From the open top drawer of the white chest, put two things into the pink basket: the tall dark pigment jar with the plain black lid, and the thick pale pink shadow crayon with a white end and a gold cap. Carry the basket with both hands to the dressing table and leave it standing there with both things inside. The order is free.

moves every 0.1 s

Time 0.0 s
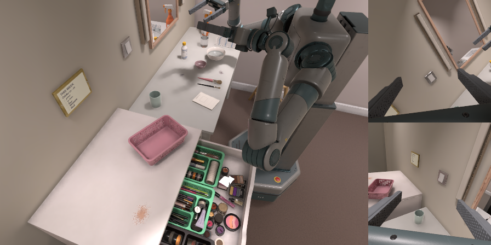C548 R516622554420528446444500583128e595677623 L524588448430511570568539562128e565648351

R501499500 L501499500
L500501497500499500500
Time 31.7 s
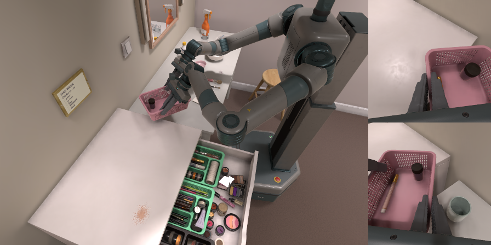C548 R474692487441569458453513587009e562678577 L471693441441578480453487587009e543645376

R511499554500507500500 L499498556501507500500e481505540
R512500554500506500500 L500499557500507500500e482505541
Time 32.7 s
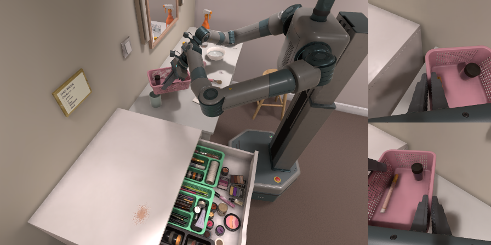C548 R481692535434569472473513595009e581679608 L469693490438578493473487595009e530647412

R511499552500506500500 L500499557501506500500
R510499552500506500500 L500499557501507501500
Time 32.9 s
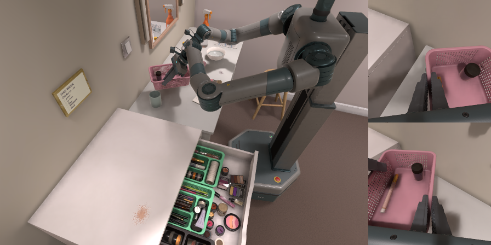C548 R483692544433569475477513596009e586678614 L469693500438578495476488596009e528647421

R510499551500506500500 L500499556501507501500
R510502549500506500500 L500501554501506501500
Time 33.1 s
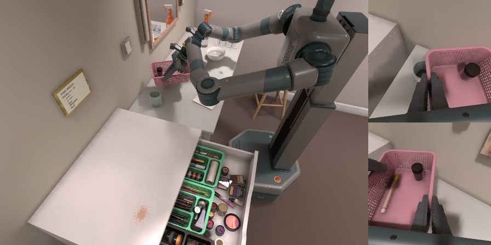C548 R484692553431569477481513597009e590678619 L468693510438578498481487597009e528647429

R509511544500506500500 L500510548501506500500
R508523535500505500500 L501522540501505500500
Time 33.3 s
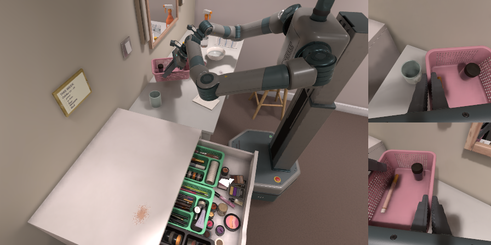C548 R485693560431569479484513598009e595677623 L468693517438578500484487598009e528647436

R505534522 L501533525
R503540510e518512502 L501540513
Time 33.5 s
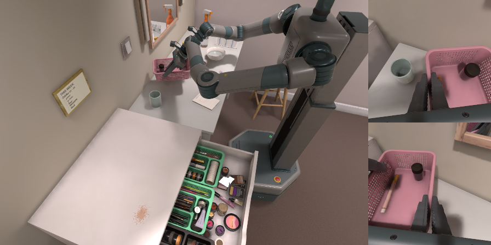C548 R486697567430569482487513598009e600678625 L468698524438578502487487598009e529650441

R502541502 L501540504
R501537499 L501536500e506517505
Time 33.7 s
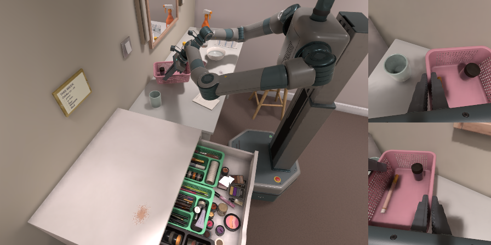C548 R486706568430569482488513598009e603681625 L468707526438579502487487598009e531654442

R501528498 L501527499
R501519498 L501518499
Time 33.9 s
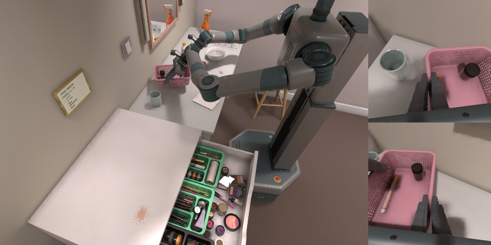C548 R486712569430569482488513598009e604683624 L468713526438578503487487598009e531656442

hold
R501504497
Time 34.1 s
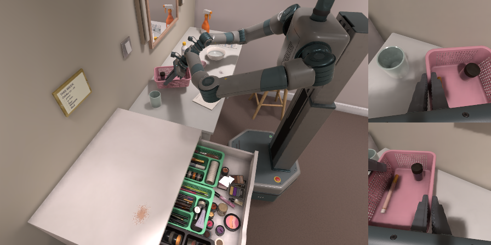C548 R486714569430569482488513598009e605684624 L468715527438578503487487598009e532657443

L501499499
hold
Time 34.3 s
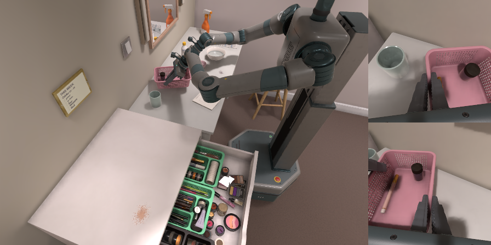C548 R486715569430569482488513598009e605684624 L468715526438578503487487598009e532657442

R501499498
R501499498
R501502498 L501501499
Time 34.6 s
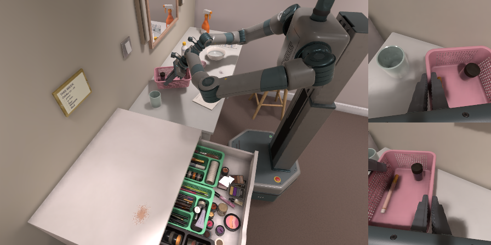C548 R486715569430569482488513598009e605684624 L468716526438578503487487598009e532657442

R501507498 L500506499
R501513498 L500513499
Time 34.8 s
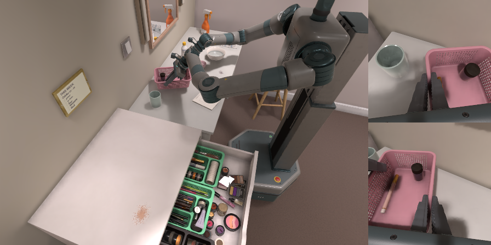C548 R486716569430569482488513598009e605684624 L468717526438578503488487598009e532658443

R501518498 L500517499
R501517498 L501516499
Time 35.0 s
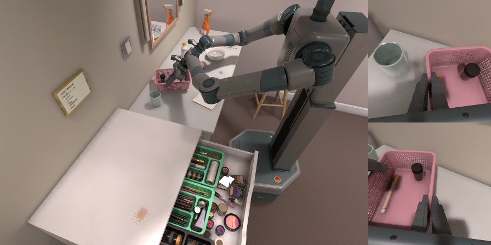C548 R486720568430569482488513598009e606686623 L468721526438578503488487598009e533659443

R501514498 L501513499
R501510498 L501509499
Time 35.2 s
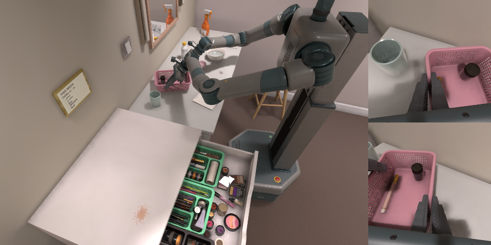C548 R486722568430569482488513598009e607687622 L468723526438578503487487598009e533661443

R501508498 L501507499
R501505498
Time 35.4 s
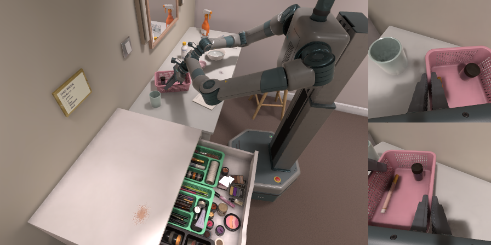C548 R486724568430569482488513598009e607687622 L468724526438578503488487598009e534662443

hold
hold
R501501498500500500515 L501500500500500500515
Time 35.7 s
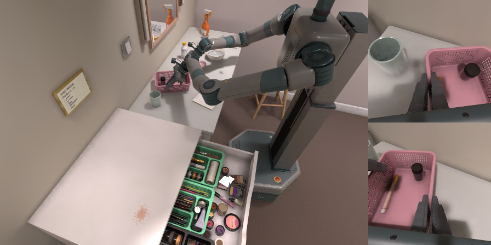C548 R486724568430569482488513598009e607688622 L468724526438578503487487598009e534662443

hold
L501499499
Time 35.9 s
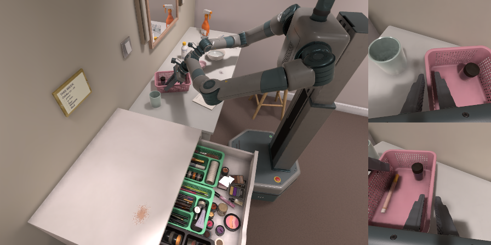C548 R486724568430569482488513598024e607688622 L468725527438578503488487598024e534662444

L501499498
R501498500 L501498498
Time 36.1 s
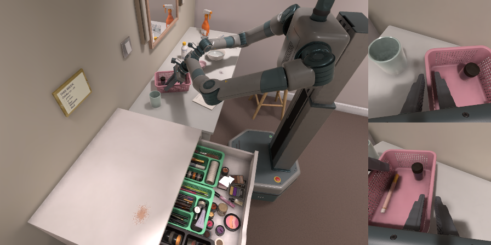C548 R486724568430569482488513598024e607688622 L468725527438578503488487598024e534662443

R501494500 L501495498
R501489501 L501490497
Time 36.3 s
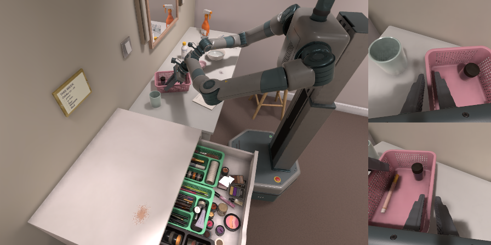C548 R486724568430569482488513598024e607688622 L468724526438578503488487598024e534662443

R501480501 L501480496
R501472503500500500511 L502471495500500500511
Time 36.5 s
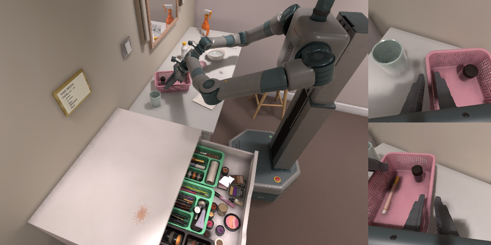C548 R486720569430569482488513598024e607687622 L468721526438578503488487598024e533661443

R503462504 L503461494
R506456505500499500520 L506455494500500500518
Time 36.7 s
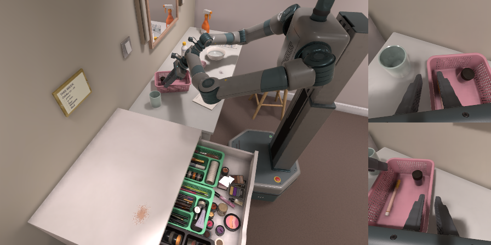C548 R487715569430569482488513598024e606684624 L468716525438578503488487598035e532658441

R508457505e495479514 L508456495
R508461505e495480512 L508461495
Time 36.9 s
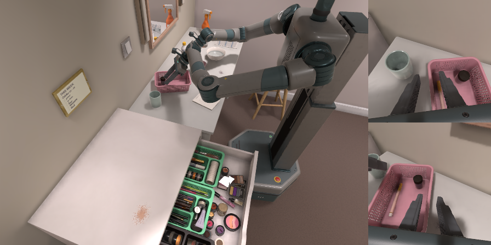C548 R488706571430569482487513598044e605681627 L470706524438578503488487598044e531654439

R507472503500500500500e497486509 L507471496
R505481502 L505480496
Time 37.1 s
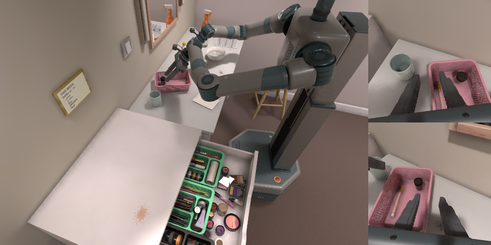C548 R489701571430569482487513598044e605678629 L471701524438578503488487598044e530651439

R503490501
hold
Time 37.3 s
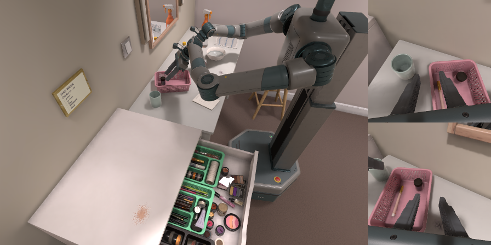C548 R490700572430569482487513598044e605677629 L471700523438578503488487598044e529650438

hold
L501498500
hold
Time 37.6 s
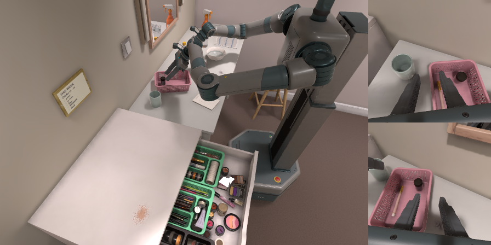C548 R490700572430569482487513598044e605677630 L471700523438578503487487598044e529650438

hold
hold
R501499497 L501499498
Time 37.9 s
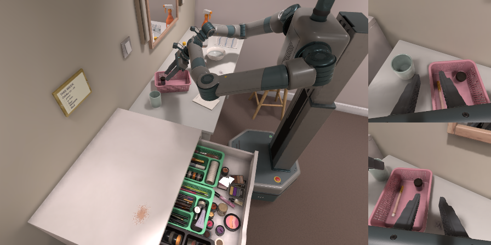C548 R490700572430569482487513598044e605677630 L471700524438578503487487598044e529650438

R500499496 L501499497
hold
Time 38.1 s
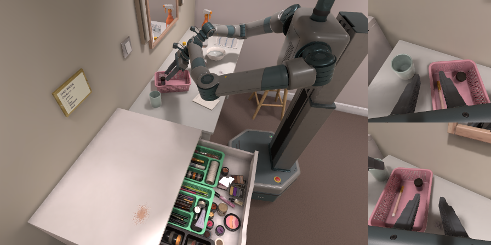C548 R490700572430569482487513598044e605677629 L471700524438578503488487598044e529650438

hold
hold
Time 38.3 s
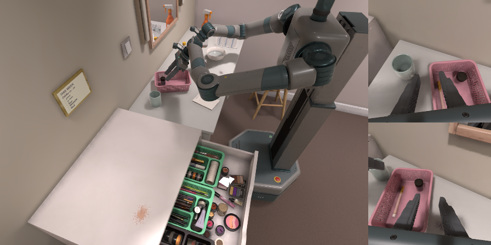C548 R489700571430569482487513598044e604677629 L471700523438578503487487598044e529650438

hold
hold
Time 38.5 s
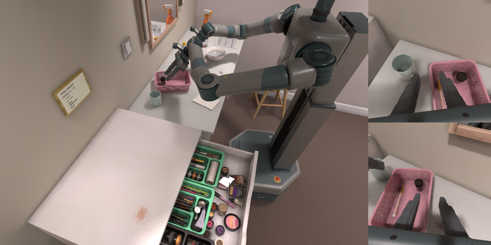C548 R489700571430569482487513598044e604677629 L471700523438578503487487598044e529650438

hold
hold
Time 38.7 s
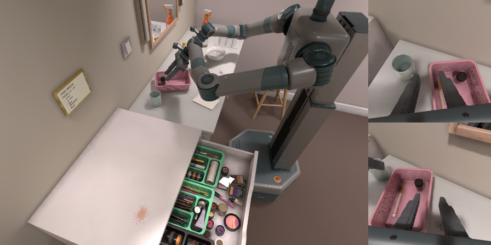C548 R489700571430569482487513598044e604677629 L471700523438578503488487598044e529650438

hold
hold
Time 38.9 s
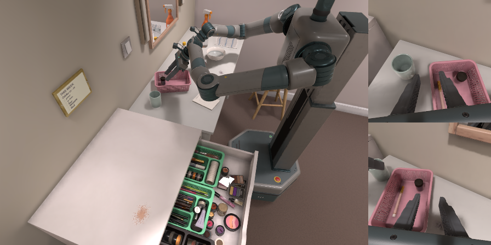C548 R489700571430569482487513598044e604677629 L471700523438578503488487598044e529650438

done
